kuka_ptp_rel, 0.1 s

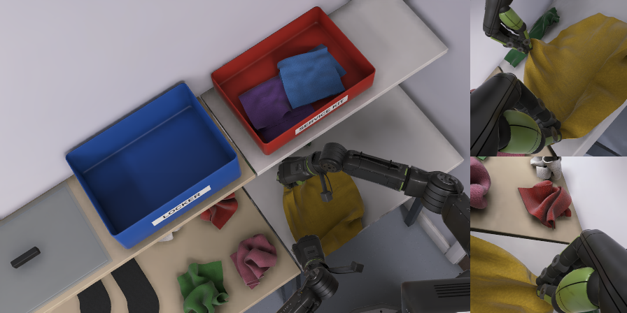R joints 53 16 -56 65 62 -53 -24, 597 -24 77, 7 3 -100, 55 83 7, 0, tips 14 40 124, 20 49 125, 4 50 125, -12 47 121, -27 49 109. L joints 38 34 -75 123 9 -76 62, 395 43 74, 9 -3 -100, -94 34 -9, 0, tips 14 -38 126, 20 -50 125, 4 -51 126, -13 -47 122, -28 -49 110. Torso joints 468. Base. Camera 50 321 1932, 36 -13 -92, -55 -83 -10

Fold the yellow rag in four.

R: PTP_REL {A1 -1.18, A2 2.20, A3 0.88, A4 3.59, A5 -1.74, A6 0.41, A7 3.65}
L: PTP_REL {A1 0.74, A2 1.29, A3 0.30, A4 0.78, A5 1.39, A6 1.98, A7 -1.62}
